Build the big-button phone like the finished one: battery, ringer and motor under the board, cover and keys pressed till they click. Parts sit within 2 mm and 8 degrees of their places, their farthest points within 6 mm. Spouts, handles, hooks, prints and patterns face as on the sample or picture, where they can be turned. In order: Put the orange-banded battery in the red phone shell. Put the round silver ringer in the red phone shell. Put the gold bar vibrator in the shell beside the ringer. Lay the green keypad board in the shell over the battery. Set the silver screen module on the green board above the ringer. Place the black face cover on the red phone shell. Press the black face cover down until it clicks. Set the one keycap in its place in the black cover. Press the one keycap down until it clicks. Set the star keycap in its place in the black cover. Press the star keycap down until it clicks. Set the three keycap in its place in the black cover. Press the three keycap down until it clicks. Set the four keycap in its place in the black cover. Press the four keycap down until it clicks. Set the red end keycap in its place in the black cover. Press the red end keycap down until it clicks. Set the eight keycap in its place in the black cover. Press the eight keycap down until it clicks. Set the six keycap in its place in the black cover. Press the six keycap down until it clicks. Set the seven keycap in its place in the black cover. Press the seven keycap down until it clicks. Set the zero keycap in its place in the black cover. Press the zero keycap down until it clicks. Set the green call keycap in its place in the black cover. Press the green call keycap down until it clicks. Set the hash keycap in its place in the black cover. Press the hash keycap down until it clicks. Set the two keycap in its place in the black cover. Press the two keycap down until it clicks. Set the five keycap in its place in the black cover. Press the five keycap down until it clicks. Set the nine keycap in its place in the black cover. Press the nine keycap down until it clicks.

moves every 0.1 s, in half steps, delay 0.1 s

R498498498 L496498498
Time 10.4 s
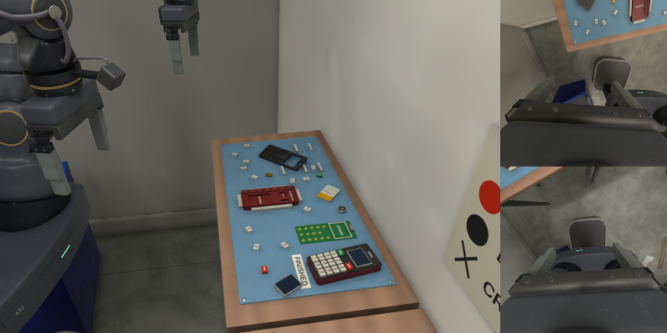C535 R431579372500600500483500402110e385506310 L459570465500600500483500402110e382506454

B505500500
B518500500
B534500500
B546500500
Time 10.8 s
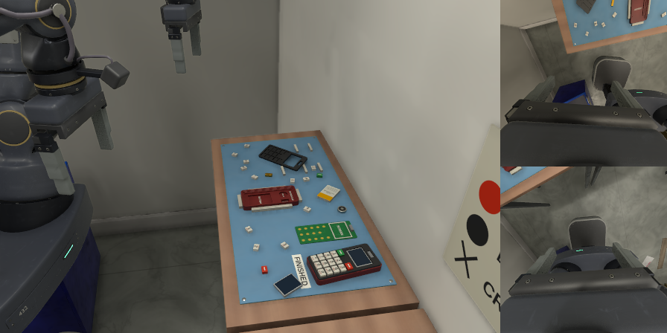C535 R434578372500600500483500402110e388506310 L462570464500600500483500402110e385506454

B547500500
R498500500 B539500500
B521500500
L488494501
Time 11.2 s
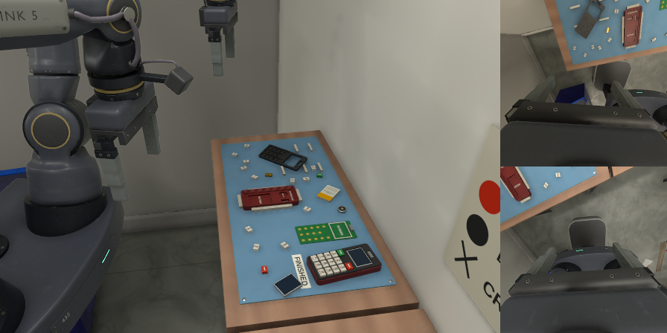C535 R454579368499600500482500402110e406506307 L482571461499600500483500402110e402506451

hold
hold
hold
hold
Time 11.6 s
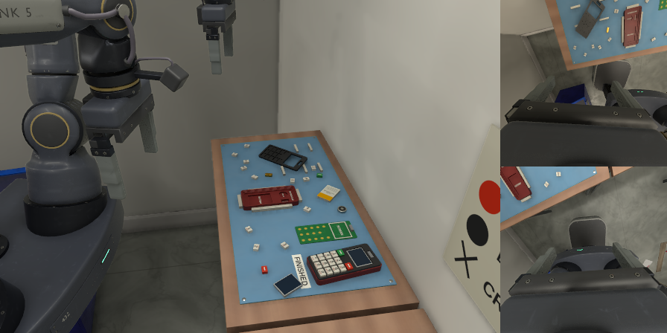C535 R452578369500600500483500402110e407506306 L481570461500600500483500402110e403506450

hold
hold
hold
hold
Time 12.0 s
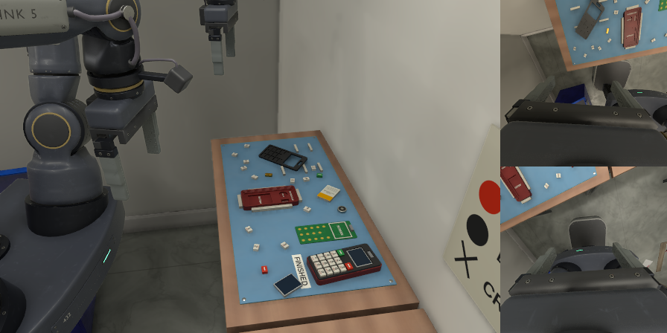C535 R453578369500600500483500402110e407506306 L481570461500600500483500402110e404506450

L500500498500500500460
L507508490500502500460
L517518481500506500460
L537536467500510500500
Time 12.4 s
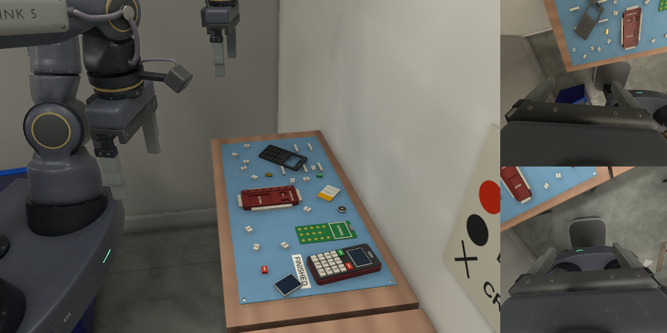C535 R453579369500600500483500402110e407506306 L483571460500600500482500402110e405506450

L554554454500514500500
L571572439500520498460
L581578432500522498468
L585584428500522498500
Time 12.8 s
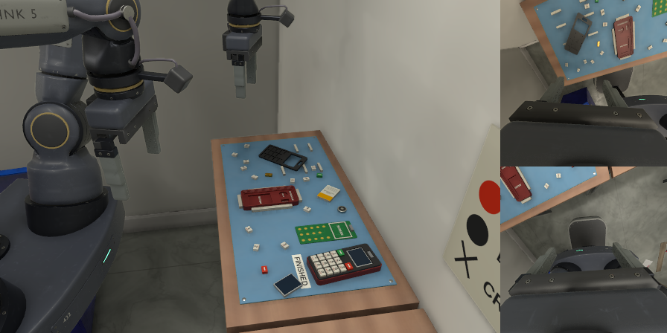C535 R453579369500600500483500402110e407506306 L495584450500600500470500404067e416508451

L588584426500522498500
L585584428500522498500
L585584428500524498500
L588586426500524500500
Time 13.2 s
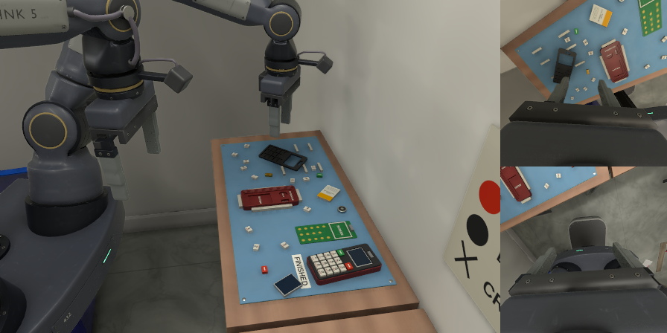C535 R453579369500600500483500402110e407506306 L513601436500600500456500410057e438515449

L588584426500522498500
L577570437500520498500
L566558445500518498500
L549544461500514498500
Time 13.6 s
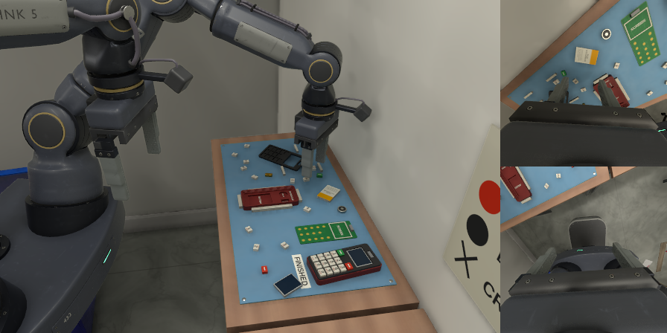C535 R453579369500600500483500402110e407506306 L530618422499600500442500418057e458528441

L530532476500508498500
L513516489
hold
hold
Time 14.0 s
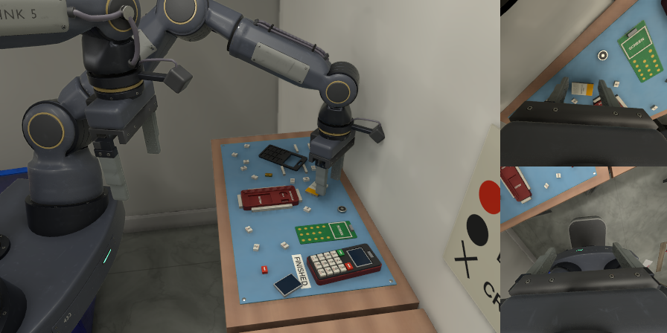C535 R453579369500600500483500402110e407506306 L536624417500600500438500421057e466536437

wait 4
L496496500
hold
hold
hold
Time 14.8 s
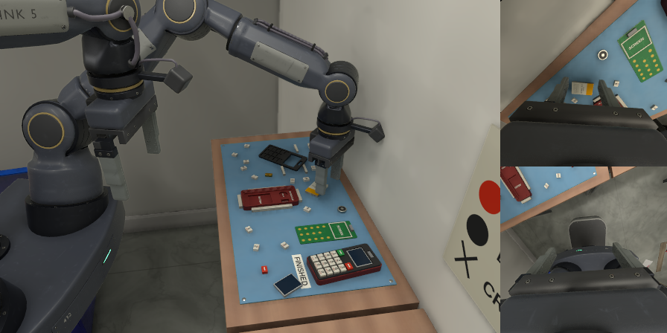C535 R453579369500600500483500402110e407506306 L536624417500600500438500421057e466536437

L498492498
L496486500
L489482507
L479486514
L472502520
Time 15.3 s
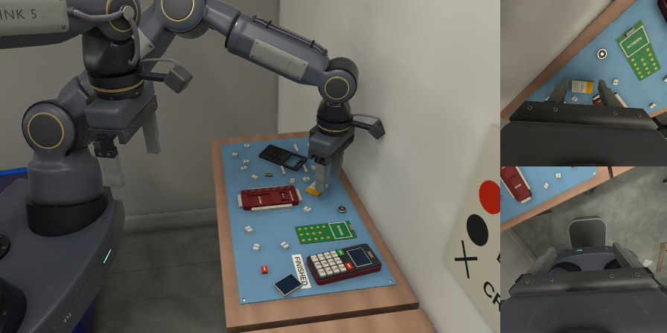C535 R453579368500600500483500402110e407506306 L535622418500600500438500421057e465534438

L472518520
L483516513
hold
hold
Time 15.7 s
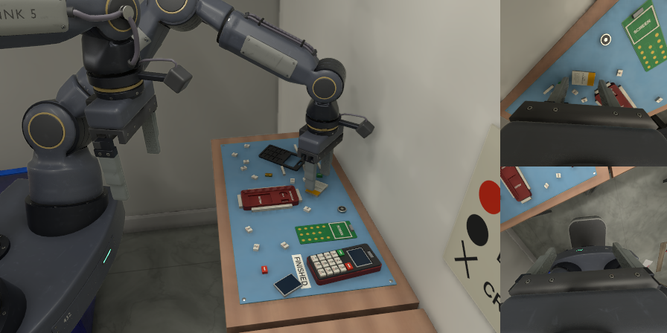C535 R453579369500600500483500402110e407506306 L531624421500600500438500421057e462532441

hold
hold
L498514498498502500500
L498526498
L498526500500500500500
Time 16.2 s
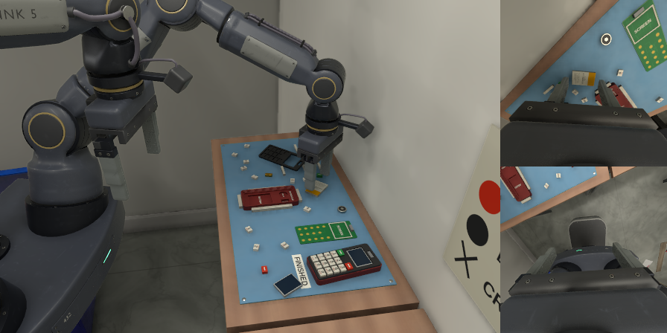C535 R453578368500600500483500402110e407506306 L531625421500600500438500422057e463532441

L498516500
L498508500
hold
hold
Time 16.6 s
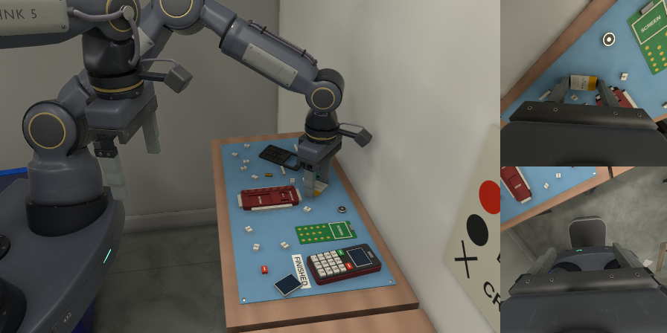C535 R453579369500600500483500402110e407506306 L531629421500600500438500422057e464534441

L498498498500500500485
hold
hold
hold
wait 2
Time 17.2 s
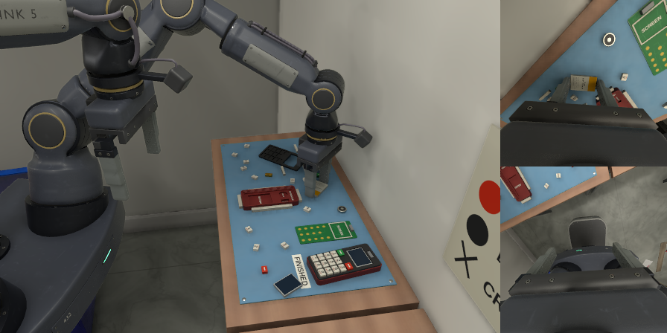C535 R453579369500600500483500402110e407506306 L531629421500600500438500422049e464534441

hold
hold
L498472500500500498490
L496448500500498498500
L492450497500490500500
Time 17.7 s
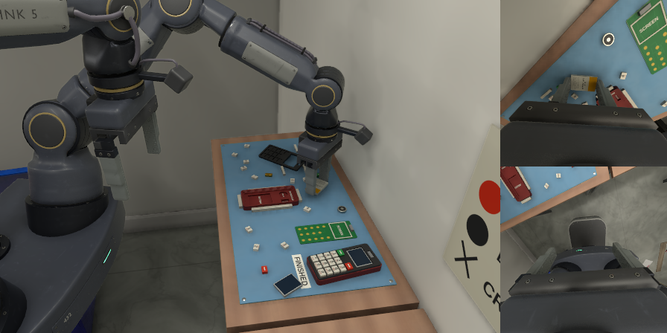C535 R453579369500600500483500402110e407506306 L531626421501600500438500421048e463533441

L486472495500476500500
L476486494502452500500
L465490491502430498500
L453492487504412500500
